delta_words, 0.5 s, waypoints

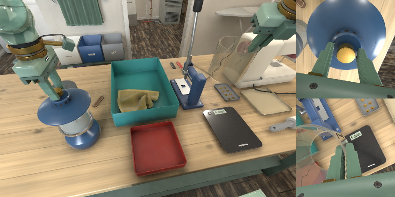R 319 190 396, 4 92 40, 100 -1 -8, 5. L -278 285 308, 0 100 0, 14 0 -99, 38. Base. Head -14 46. Camera 554, 0 72 70, 100 0 0

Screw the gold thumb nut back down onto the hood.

R up 1 ccw 1 close 5 L right 1 up 1 tipaway 0 close 38 B500500500 E502500
